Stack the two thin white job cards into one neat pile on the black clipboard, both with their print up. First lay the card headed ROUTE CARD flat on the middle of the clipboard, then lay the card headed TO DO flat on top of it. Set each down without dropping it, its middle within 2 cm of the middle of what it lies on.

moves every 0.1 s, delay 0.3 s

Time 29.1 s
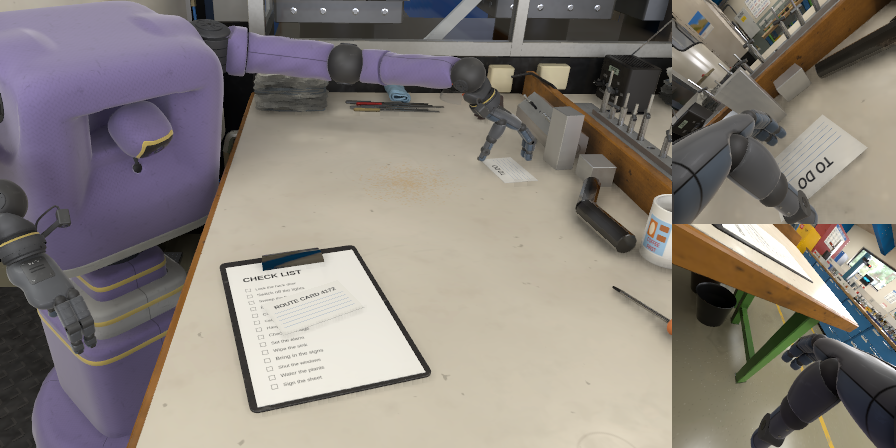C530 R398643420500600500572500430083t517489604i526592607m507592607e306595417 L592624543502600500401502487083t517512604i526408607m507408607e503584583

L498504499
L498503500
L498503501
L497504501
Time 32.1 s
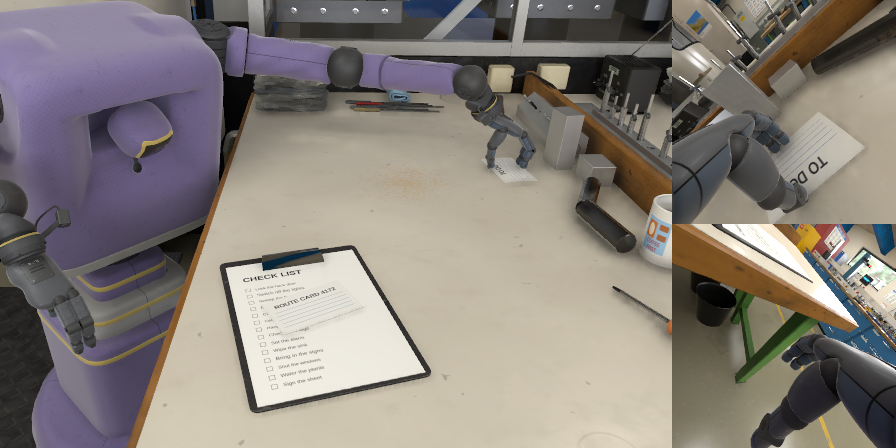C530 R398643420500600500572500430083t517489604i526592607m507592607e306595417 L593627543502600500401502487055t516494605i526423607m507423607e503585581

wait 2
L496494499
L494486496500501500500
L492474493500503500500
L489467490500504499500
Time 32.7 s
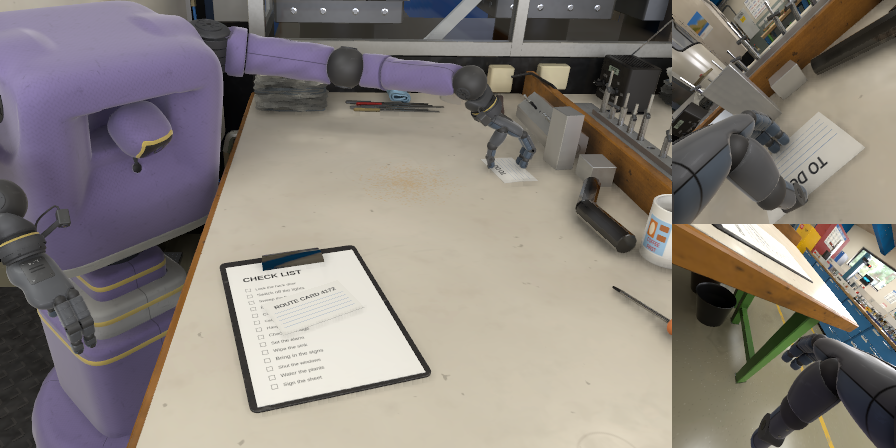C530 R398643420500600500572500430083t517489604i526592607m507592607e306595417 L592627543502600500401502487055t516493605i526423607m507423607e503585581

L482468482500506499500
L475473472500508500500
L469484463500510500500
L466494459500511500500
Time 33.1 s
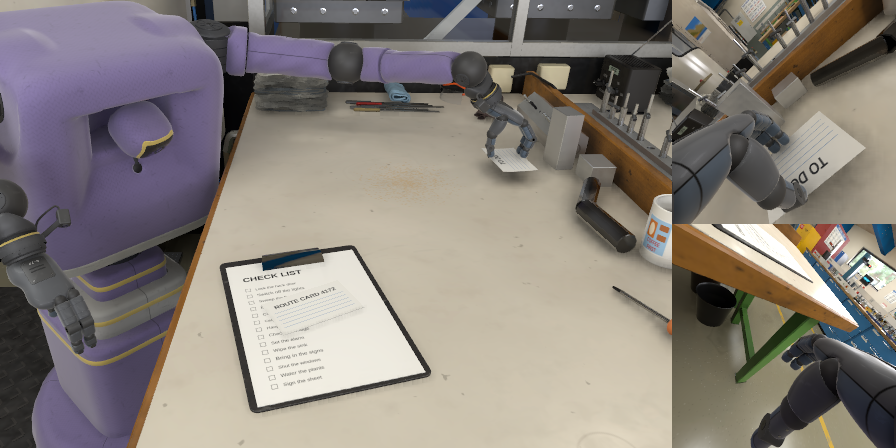C530 R398642420500600500572500430083t517489604i526592607m507592607e306595417 L590618540502600500400502491054t516493605i526423607m507423607e503582582

L465500458500512500500e500502492
L465500458500512500500
L465499458499512500500
L465500458499512500500
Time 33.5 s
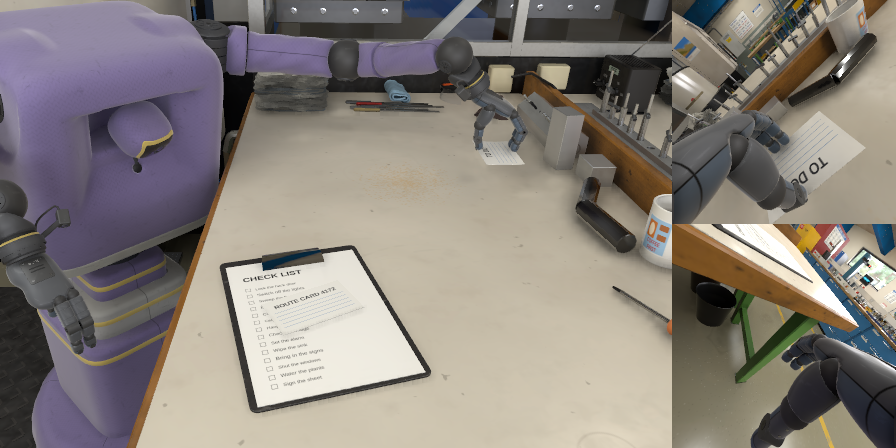C530 R398643420500600500572500430083t517489604i526592607m507592607e306595417 L579611525503600500400503505054t516493606i526423607m507423607e503582583

L465500458500512500500
L465499458500512500500
L465500458500511500500e499501476
L465500458500511500500e498500474
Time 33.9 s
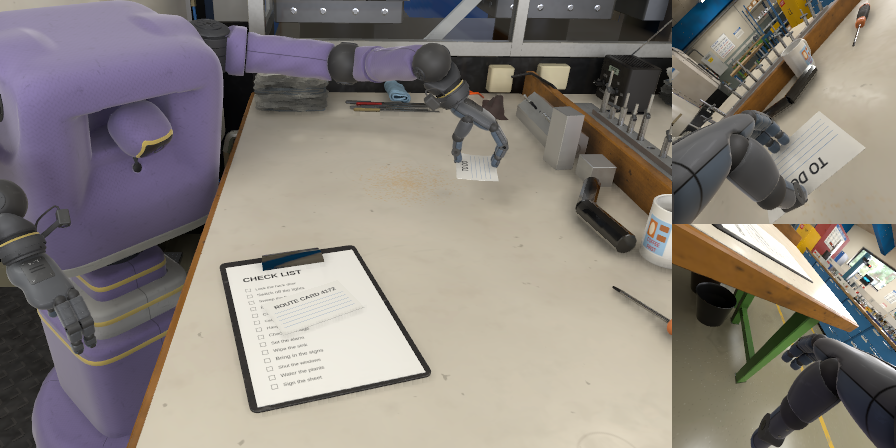C530 R398643420500600500572500430083t517489604i526592607m507592607e306595417 L562611505503600499403503525054t516493606i526423607m507423607e503583577

L465499458500512500500e497501472
L465500458500512500500e496502471
L465500458500512500500e494502469
L465499458500512500500e492502468
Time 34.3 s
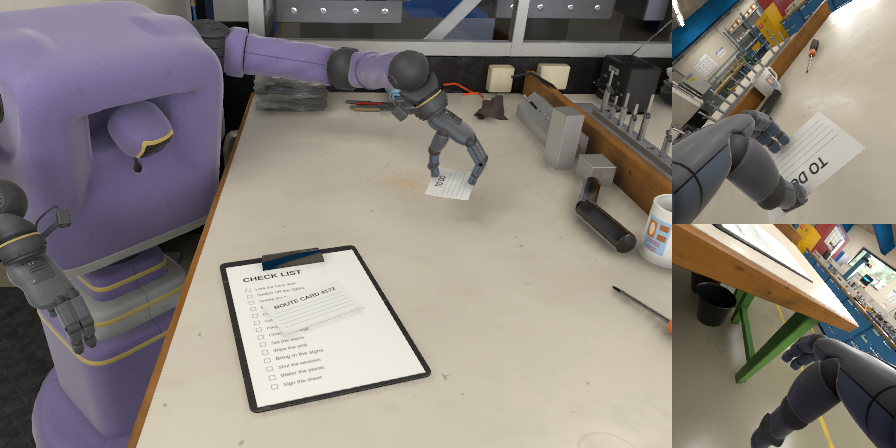C530 R398642420500600500572500430083t517489604i526592607m507592607e306595417 L548611487503600499409503541054t516493606i526423607m507423607e502583567

L465499459499512500500e492499467
L465500458499512500500
L466500458500511500500
L465500459500511500500
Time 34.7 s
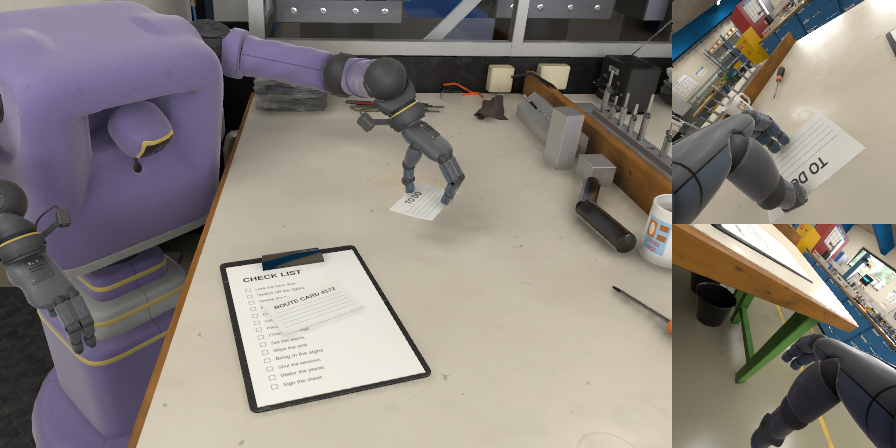C530 R398642420500600500572500430083t517489604i526592607m507592607e306595417 L535611471502600499417503555054t516493606i526423607m507423607e501584558

L465500459500512499500
L465500459499512499500
L465500458500512500500
L465500458500511500500
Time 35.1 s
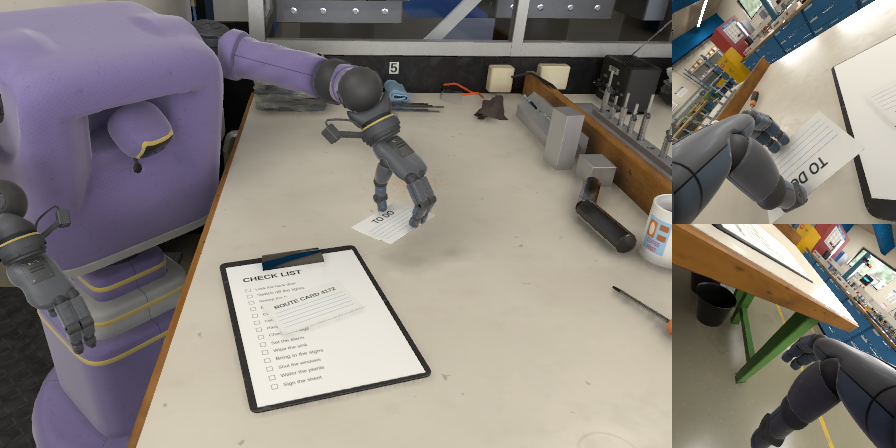C530 R398643420500600500572500430083t517489604i526592607m507592607e306595417 L520611452502600498427503569054t516493606i526423607m507423607e496583544

L465503459499511500500
L466507461499511500500
L472514468500509500500e468494469
L477520475500507499500e471495474
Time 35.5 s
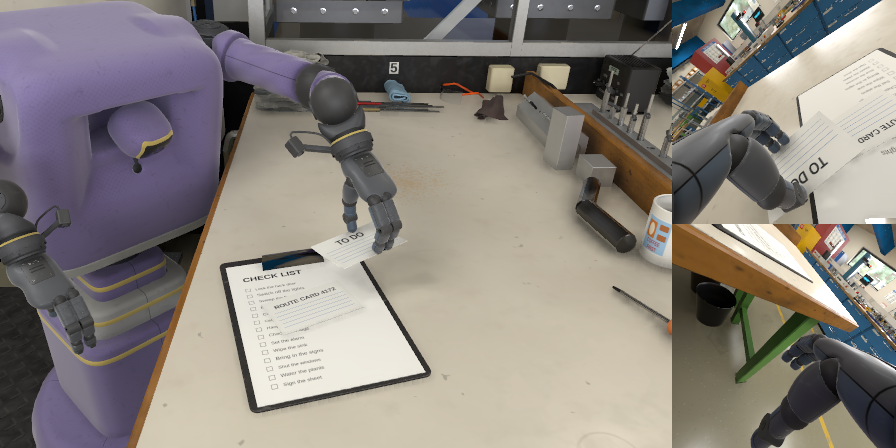C530 R398643420500600500572500430083t517489604i526592607m507592607e306595417 L504611432502600498442503581054t516493606i526423607m507423607e483582525

L484520482500504499500e474496480
L487517488500503500500e478499484
L493508495e486500491
hold
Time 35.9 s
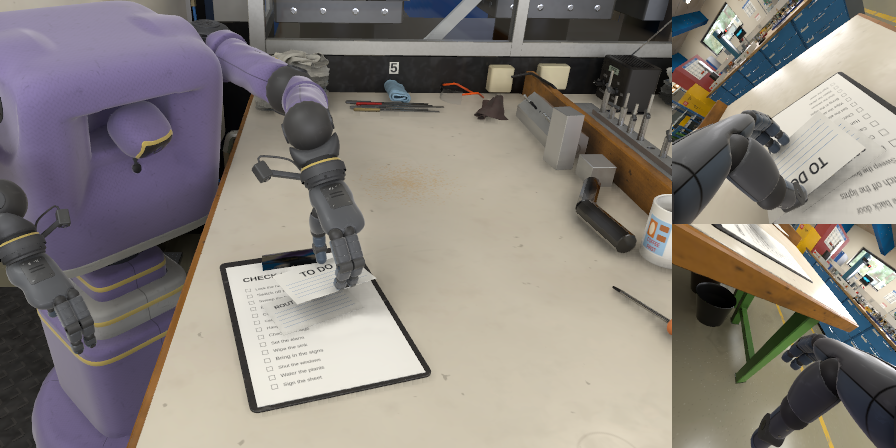C530 R398642420500600500572500430083t517489604i526592607m507592607e306595417 L495617419502600498452503588054t516493606i526423607m507423607e474580516

L498500502
hold
hold
hold
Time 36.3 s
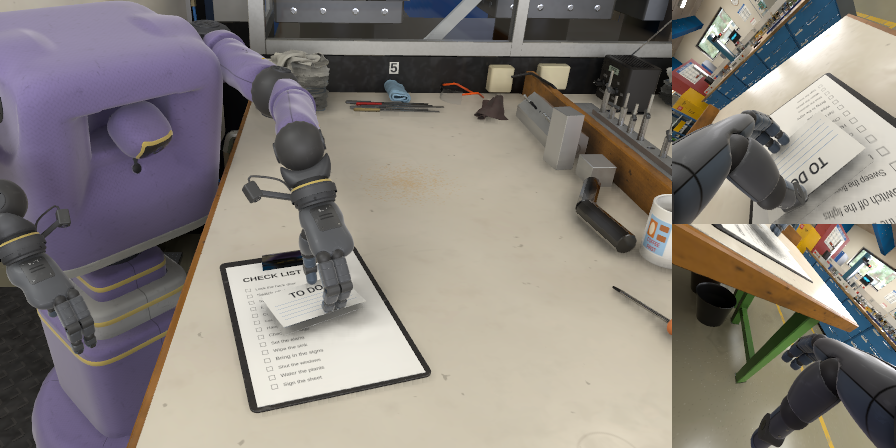C530 R398642420500600500572500430083t517489604i526592607m507592607e306595417 L492621416502600498454503589054t516493606i526423607m507423607e469579512

hold
L498500503
L498500504
L498500504
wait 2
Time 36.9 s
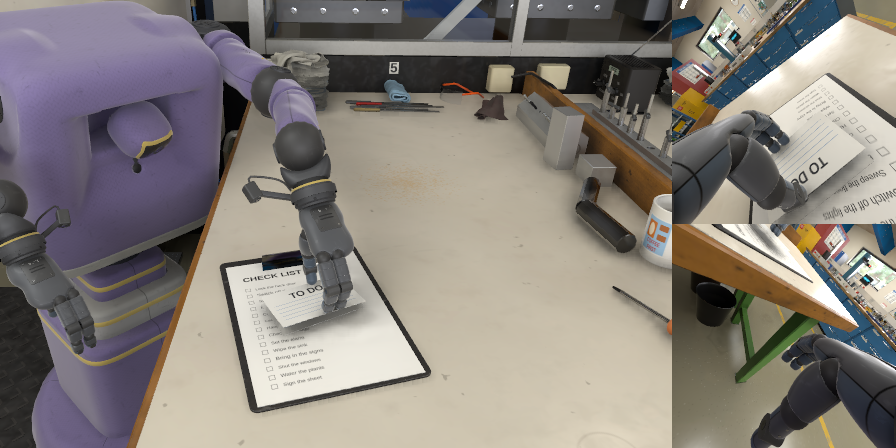C530 R398643420500600500572500430083t517489604i526592607m507592607e306595417 L492622416502600498454503589054t516493606i526423607m507423607e469580512

L498500502
L498502503
L497504504
L497505504e501501501
L497505503
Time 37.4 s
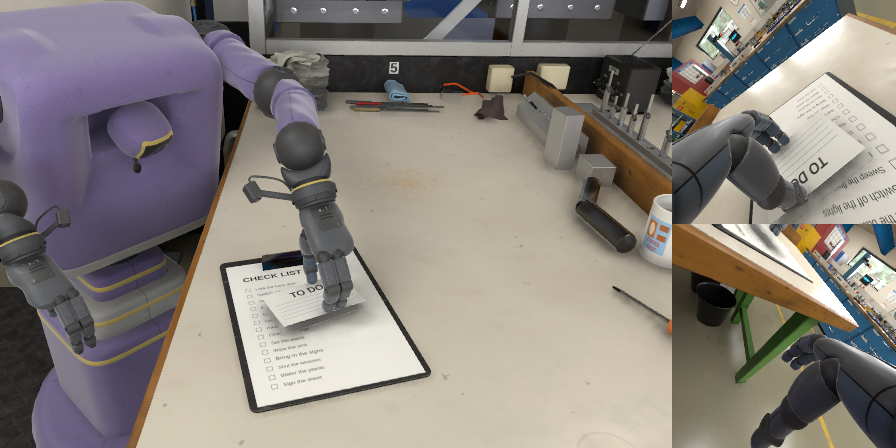C530 R398643420500600500572500430083t517489604i526592607m507592607e306595417 L492622416502600498454503589054t516493606i526423607m507423607e470580513

L498504503
L497504503
L498504502
L498505501
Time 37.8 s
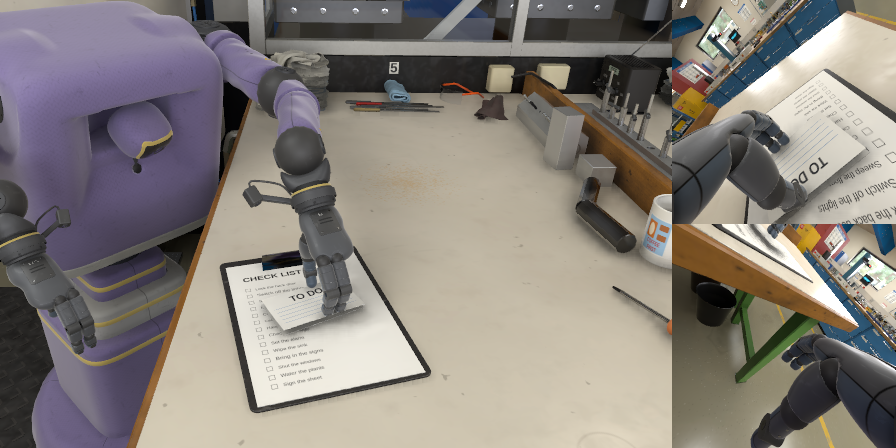C530 R398643420500600500572500430083t517489604i526592607m507592607e306596417 L492624417502600498454503589054t516493606i526423607m507423607e471581514

L498505501
L498500502
hold
hold
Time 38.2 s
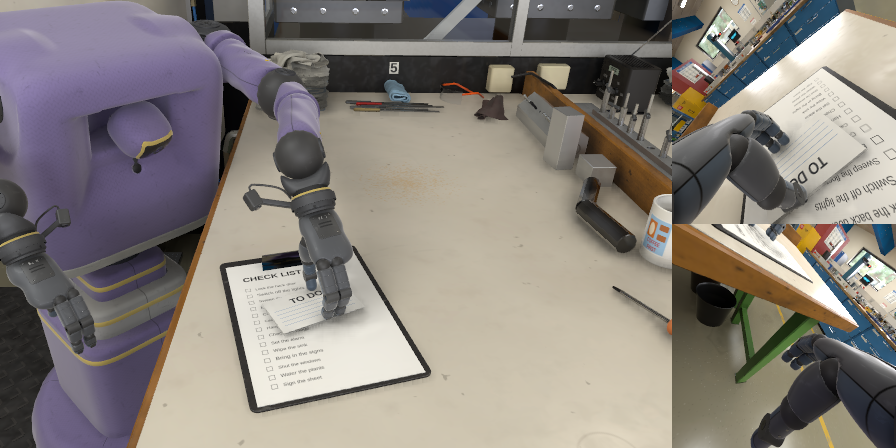C530 R398642420500600500572500430083t517489604i526592607m507592607e306596417 L492626417502600498454503589054t516493605i526423607m507423607e471581514

hold
hold
hold
L497499501t501492500i500505500m500502500
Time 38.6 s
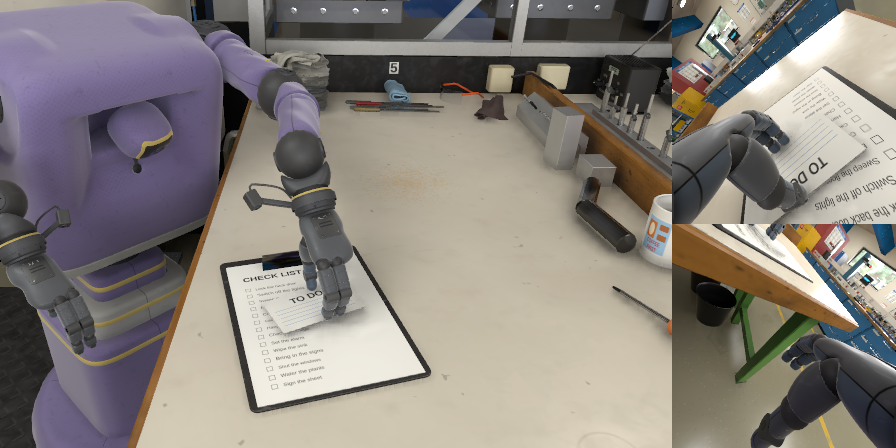C530 R398643420500600500572500430083t517489604i526592607m507592607e306596417 L492625417501600498454503589054t516493605i526423607m507423607e471581514

L496498501499501500500t501501501i500498500m500496500
L496497501t501513500i500489500m500489500
L497497502t501518499i500485500m500487500
Lt501517497m500488499
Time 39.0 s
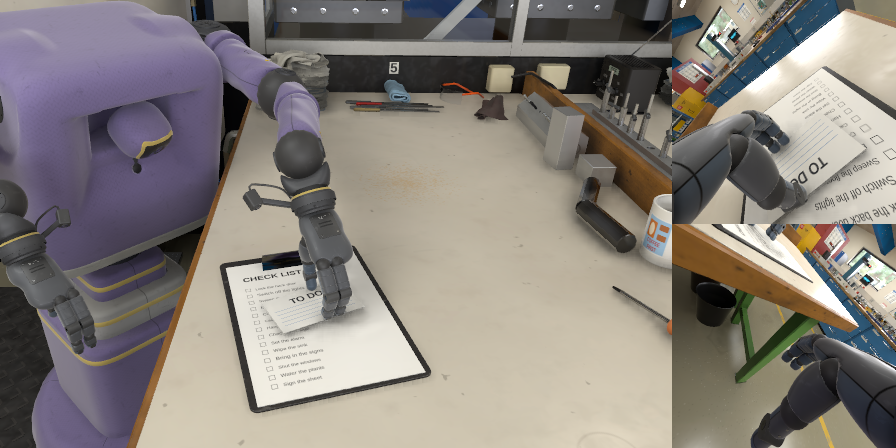C530 R398643420500600500572500430083t517489604i526592607m507592607e306596417 L491625417501600497455503589054t516493606i526423607m507423607e471581514

L498498501t500509498
L498498501t500503499
L498496501i500499500m500499500
L498494502
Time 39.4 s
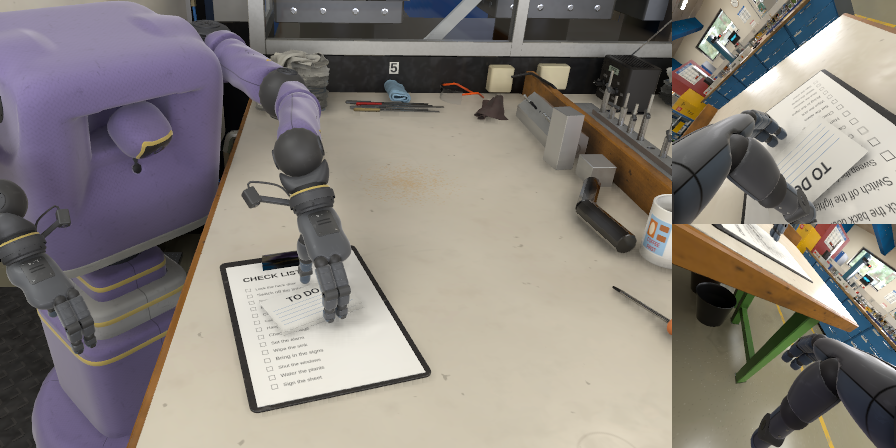C530 R398643420500600500572500430083t517489604i526592607m507592607e306596417 L491624417501600497455503589083t517511604i526409607m507409607e472581515

L498490502
L498482502
L497472502e499484499
L496464506e504478504
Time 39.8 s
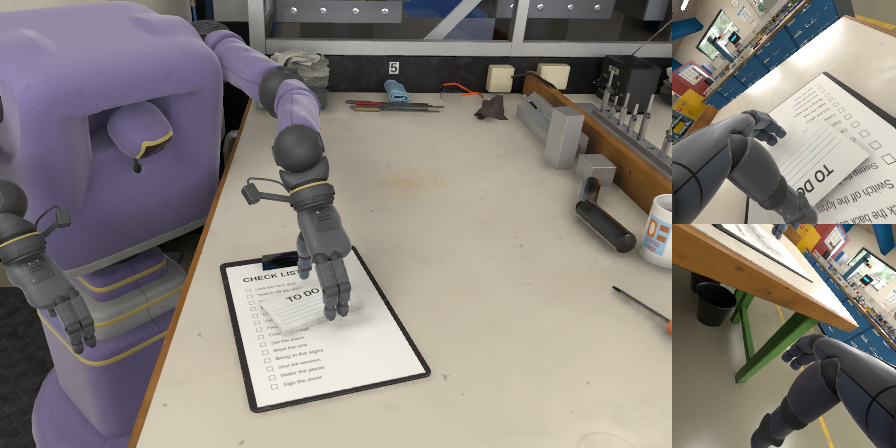C530 R398643420500600500572500430083t517489604i526592607m507592607e306596417 L491622417501600497455503589083t517511604i526408607m507408607e472580515

L494459512e510477509
L490462519
L487470525
L487478525
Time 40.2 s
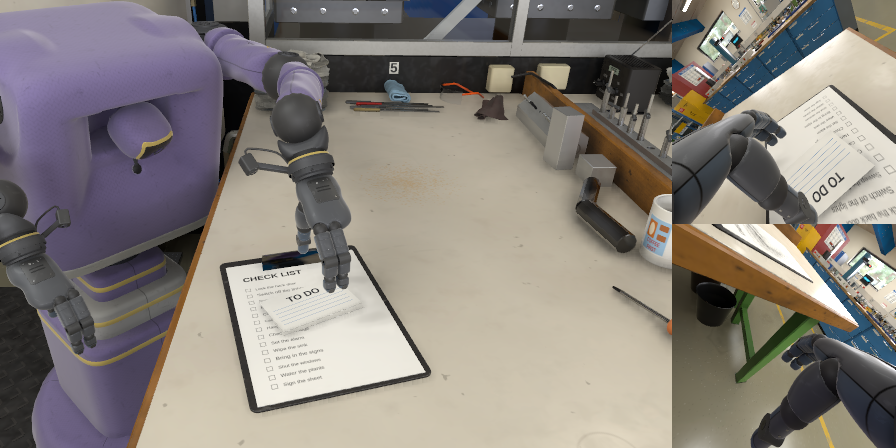C530 R398642420500600500572500430083t517489604i526592607m507592607e306595417 L490608419502600497455504589083t517511604i526408607m507408607e475571517

L489484520500500500500
L493492511
hold
hold
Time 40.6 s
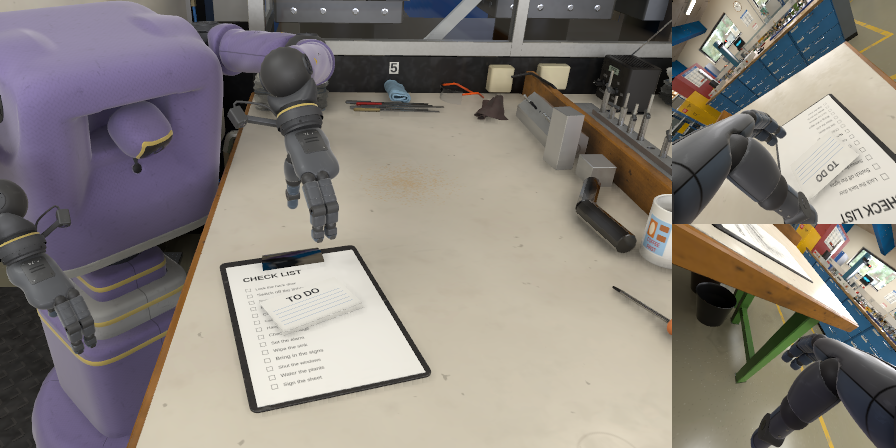C530 R398643420500600500572500430083t517489604i526592607m507592607e306596417 L486598428502600497455504589083t517511604i526408607m507408607e482567524

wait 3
L498500499
hold
L498500499
hold
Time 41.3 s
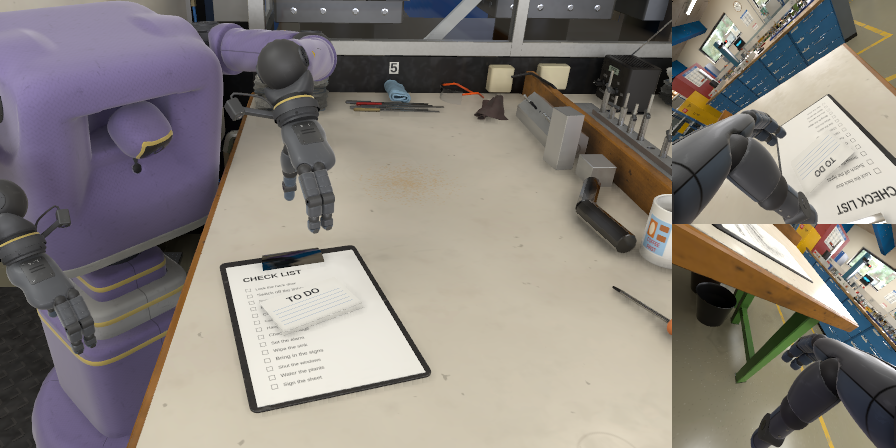C530 R398643420500600500572500430083t517489604i526592607m507592607e306596417 L485597430501600497455503589083t517511604i526408607m507408607e484566527

hold
hold
hold
hold
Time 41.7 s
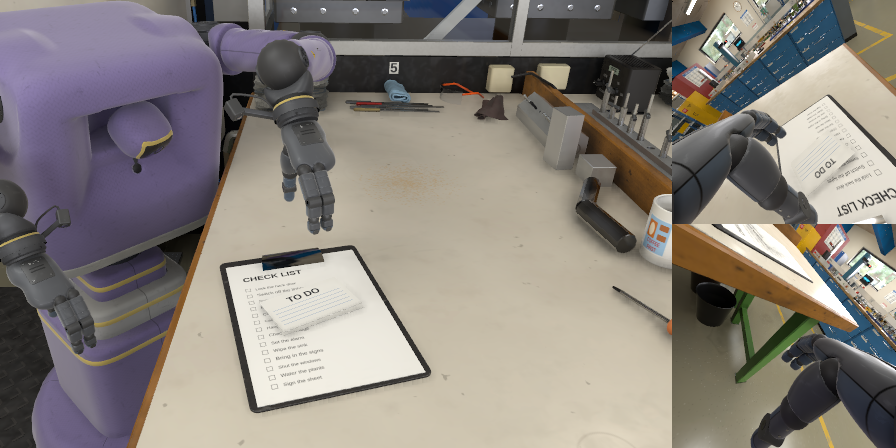C530 R398643420500600500572500430083t517489604i526592607m507592607e306596417 L485597429501600497455503589083t517511604i526408607m507408607e484566526

hold
hold
hold
hold
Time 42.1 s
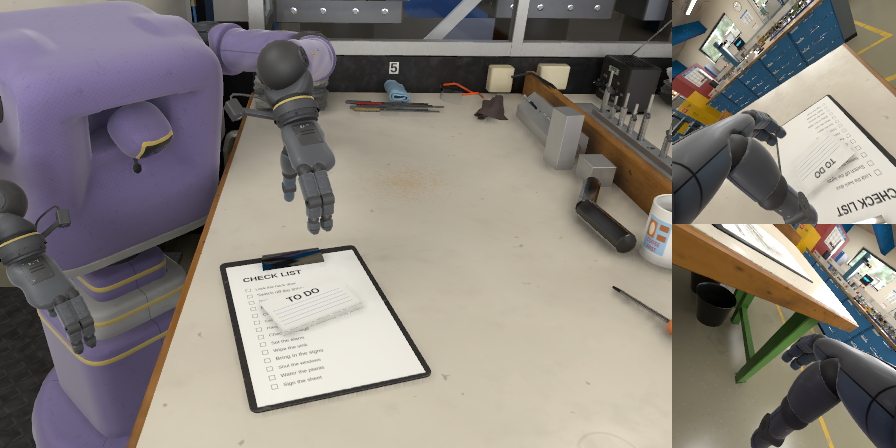C530 R398643420500600500572500430083t517489604i526592607m507592607e306596417 L485597429501600497455503589083t517511604i526408607m507408607e484566526

hold
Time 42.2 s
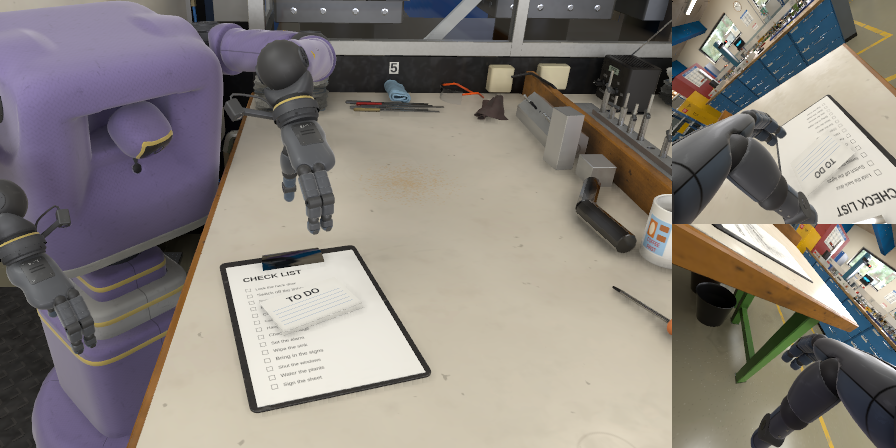C530 R398643420500600500572500430083t517489604i526592607m507592607e306596417 L485597429501600497455503589083t517511604i526408607m507408607e484566526

hold
hold
hold
hold
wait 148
done
